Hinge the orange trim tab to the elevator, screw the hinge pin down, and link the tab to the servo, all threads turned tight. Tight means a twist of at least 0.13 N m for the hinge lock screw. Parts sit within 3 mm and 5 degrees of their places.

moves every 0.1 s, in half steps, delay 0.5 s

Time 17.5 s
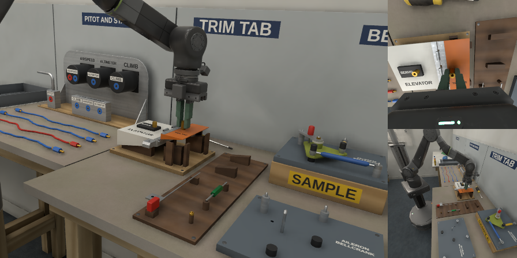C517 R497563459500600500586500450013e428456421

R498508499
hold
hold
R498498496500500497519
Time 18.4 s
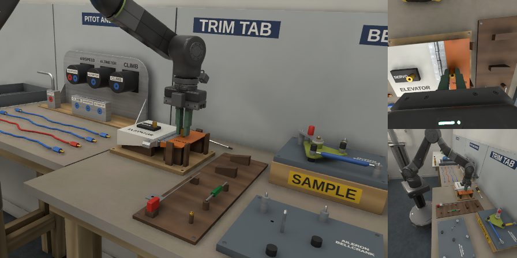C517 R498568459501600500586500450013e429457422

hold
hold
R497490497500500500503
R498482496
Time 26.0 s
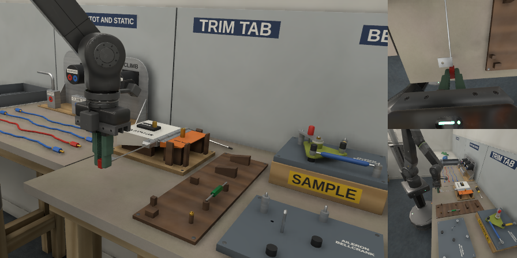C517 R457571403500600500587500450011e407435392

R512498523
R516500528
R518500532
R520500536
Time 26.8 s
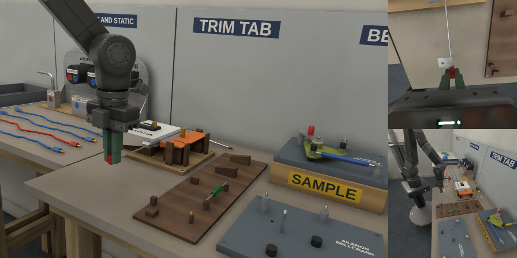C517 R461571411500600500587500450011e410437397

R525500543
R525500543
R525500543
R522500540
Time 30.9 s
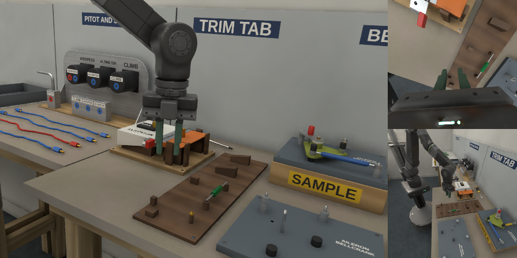C517 R493563403500600501600500506026e425443392

R518542458498474499500
R509532476498484499500
R503518490500492500500
R500508497
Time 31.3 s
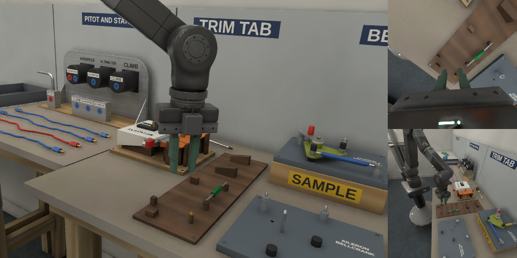C517 R501566385499600501592500539026e434447385

hold
hold
hold
hold
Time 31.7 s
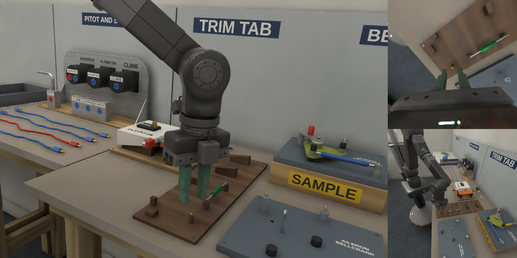C517 R505574377500600500584500554026e440451383

hold
R499498502
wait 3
R497504500
R497512500
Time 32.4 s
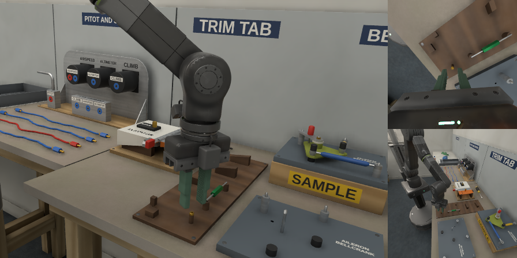C517 R505575377499600500584500555026e440451383

R497520500
R497524500
R498518499
R498510499
R498504499
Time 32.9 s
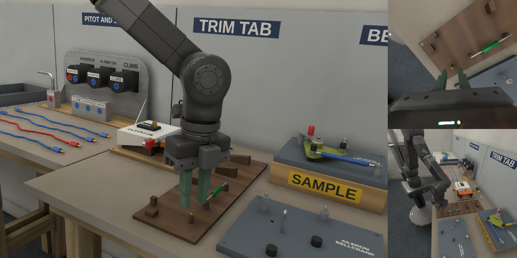C517 R505576377500600500584500555026e440452383

hold
hold
R497498500500500497474
hold
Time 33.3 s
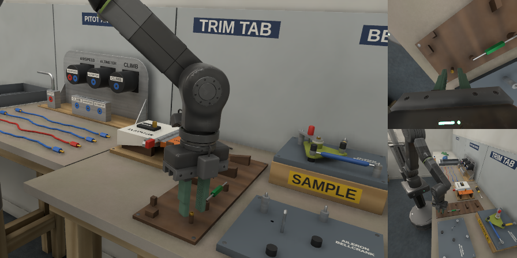C517 R505580377499600500584500555026e443454384

R497498500500500500500
hold
hold
hold
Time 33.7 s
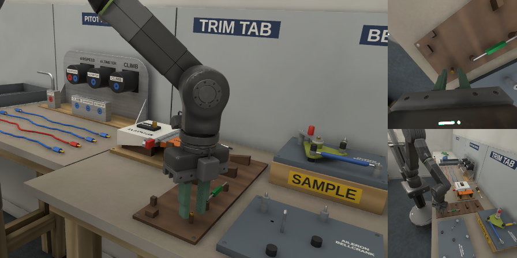C517 R505581377500600500584500555026e443454384

hold
hold
R498494499
R498488499
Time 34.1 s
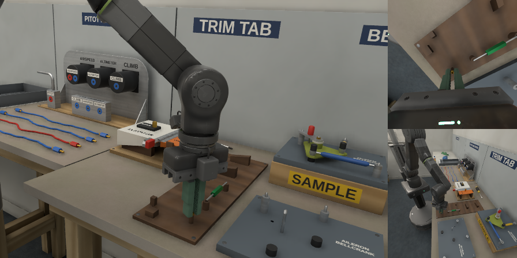C517 R505581377500600500584500555008e443453384

R500476500
R497466503500498500500
R493456512500490500500
R486450524500480500500
R480444541500468500500
R475444554500458500500
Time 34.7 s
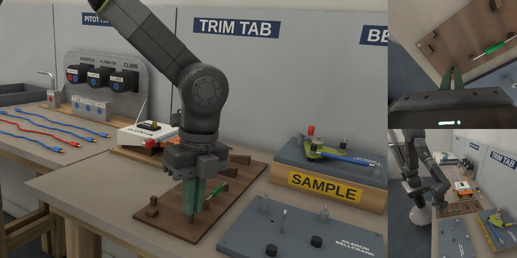C517 R505578377500600500584500555008e441452384

R469452567500452500500
R464462576502448501500
R462478585502446501500
R459490590500446500500
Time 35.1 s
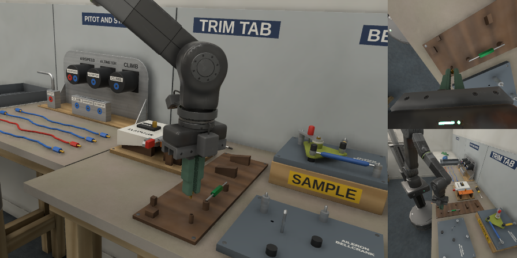C517 R503568382500600500575500566008e434447385

R457498591500446500500
R456498593502446501500
R456498593502446501500
R458498594503446500500
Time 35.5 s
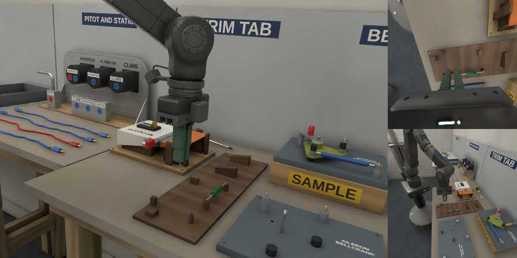C517 R496560398500600500545500589008e425442391

R459498593503444500500
R459500590500446500500
R461504581500450500500
R467508571502456501500
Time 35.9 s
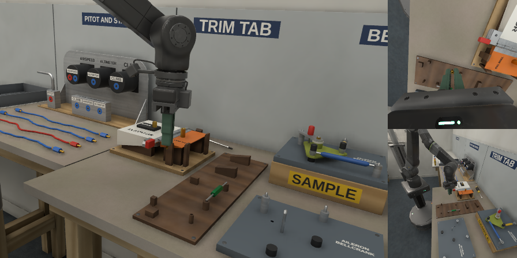C517 R487560419500600500506500600008e419441399

R476512550502468501500
R485516529501482498500
R494514511501492498500
R499510502
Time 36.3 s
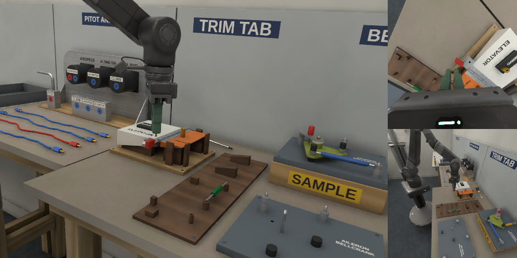C517 R479560438500600499466500594008e415442407

R498508499
hold
hold
R500500497
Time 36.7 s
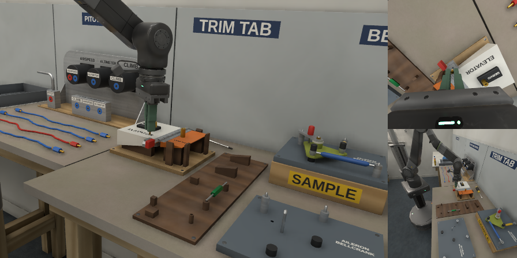C517 R475563446500600500451500587008e415444412

hold
hold
hold
hold
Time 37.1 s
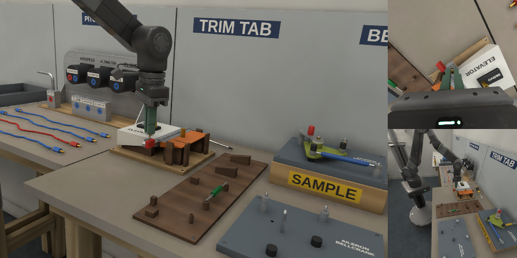C517 R475565446500600500451500587008e415444412

hold
R498498496
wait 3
R498502499
R498506499
R497508497
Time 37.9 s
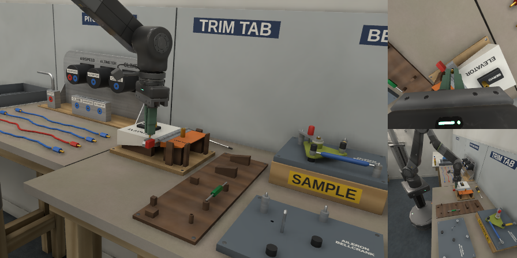C517 R476565446500600500451500587008e415444412

R497508497
R497508497
R498508496
R500506497
R500504497
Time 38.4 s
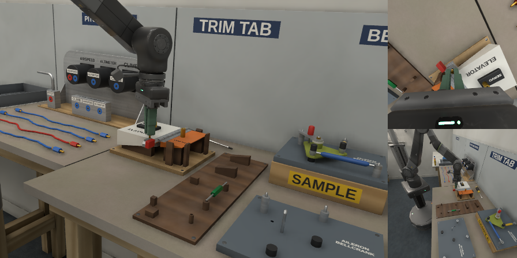C517 R476566446500600500451500587008e416445413

R498502499
hold
hold
R500502497500550500500
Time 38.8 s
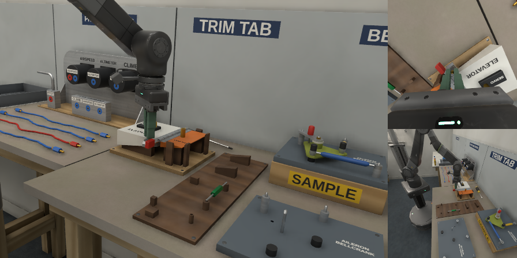C517 R475568446500600500451500587008e417445413

R500502497500598500500
R498502499500618500500
R498502499500622500500
R498502499500622500500
R500502497500622500500
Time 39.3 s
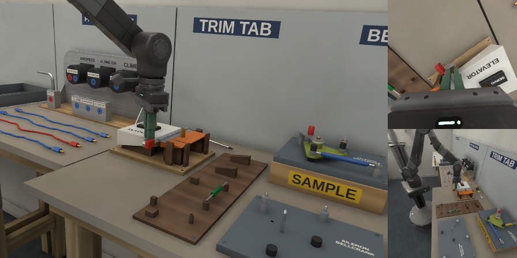C517 R475568446500600500464500593008e417445413

R500502497500622500500
R500502497500622500500
R500500497500622500500
R500500497500622500500
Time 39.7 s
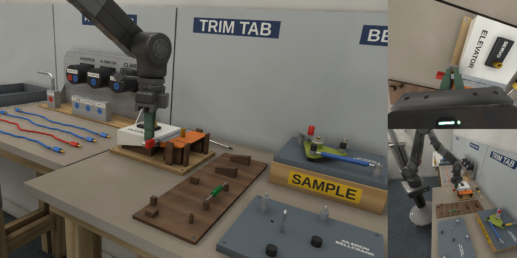C517 R475568446500600500548500588008e417445413

R500500497500622500500
R500500497500622500500
R500500497500622500500
R498500496500620500500
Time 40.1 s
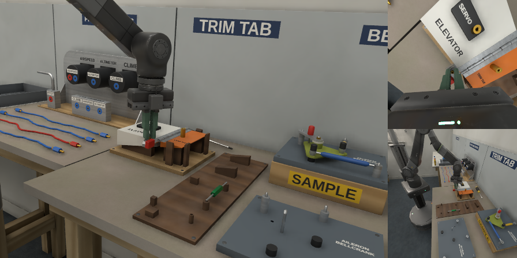C517 R476568446500600500596500528008e417445413

R498500496500620500500
R498500496500620500500
R498500496500622500500
R498500496500622500500
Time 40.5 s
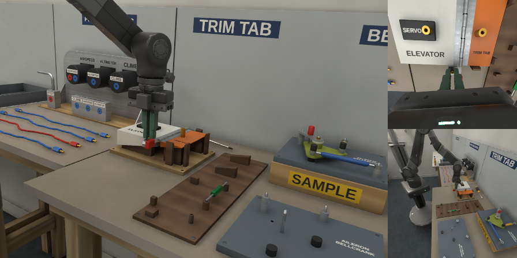C517 R476568446500600500582500442008e417445414

R498500496500620500500
R498500496500620500500
R498500496500622500500
R498500496500622500500
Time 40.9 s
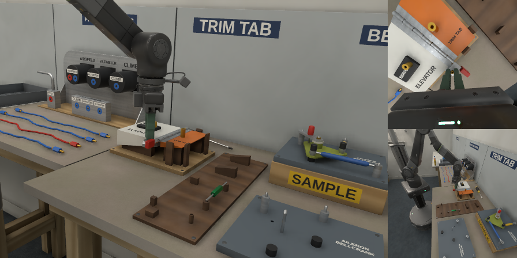C517 R476568446500600500506500400008e417445414

R497500497500620500500
R497500497500620500500
R497500497500620500500
R498500496500612500510
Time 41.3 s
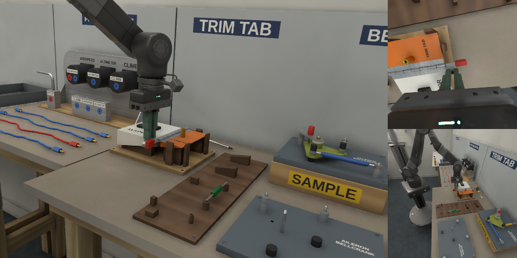C517 R476568446500600500419500441008e417445414

R498500496500572500505
R498500496500528500500
hold
hold
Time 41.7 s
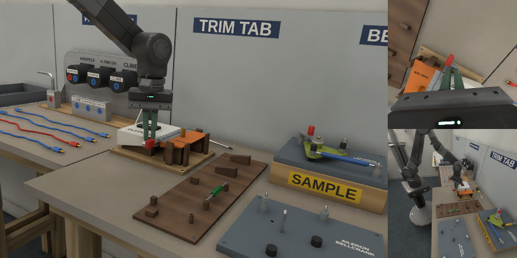C517 R476568446500600500401500515008e417445413

hold
hold
hold
R497498500500450500500
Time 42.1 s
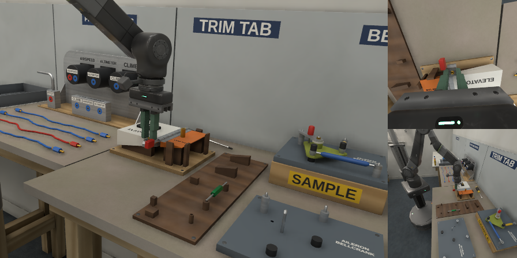C517 R475569445500600500417500556016e417445413

R497498500500400500500
R498498499500382500500
R498498499500380500500
R498498499500380500500
R498498499500380500500
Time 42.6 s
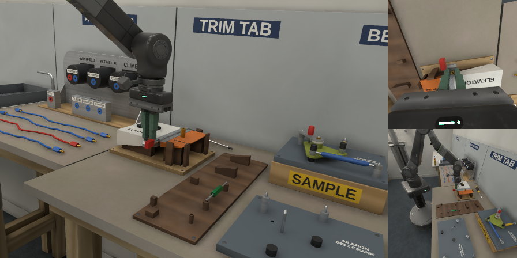C517 R475569446500600500410500543013e417445414

R500498497500380500500
R500498497500380500500
R500498497500380500500
R497498497500378500500
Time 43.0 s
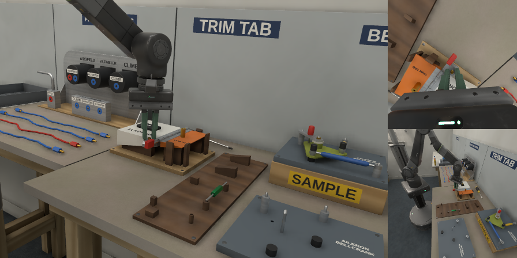C517 R475568446500600500409500458013e417446414

R497500497500378500500
R498500499500380500500
R500498497500380500500
R500498497500380500500
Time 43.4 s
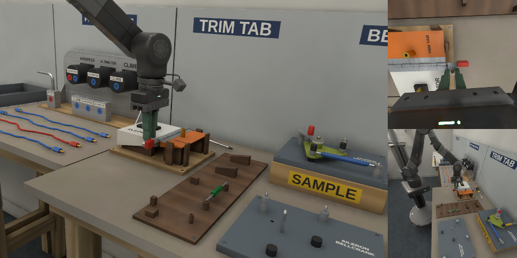C517 R476568446500600500476500403013e417445414

R498498499500380500500
R498498499500380500500
R500498500500380500500
R498498499500380500500
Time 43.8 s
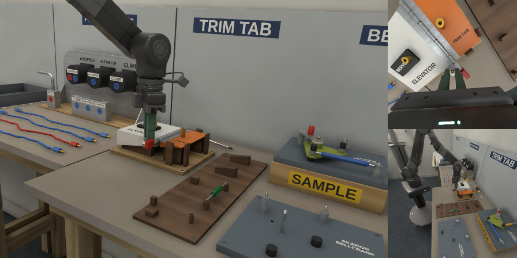C517 R475569446500600500561500421013e417445414

R498498499500378500500
R498498496500378500500
R498500496500380500500
R497500497500380500500
